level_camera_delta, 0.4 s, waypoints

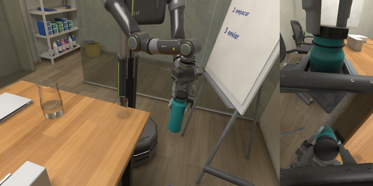R 211 413 709, 0 100 0, -93 0 -36, 61. L 204 487 694, -42 0 -91, -91 0 42, 67. Camera 665, 3 51 86, 100 -6 0

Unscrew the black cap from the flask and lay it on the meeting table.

R500472500500504500490 L500499500500500500490
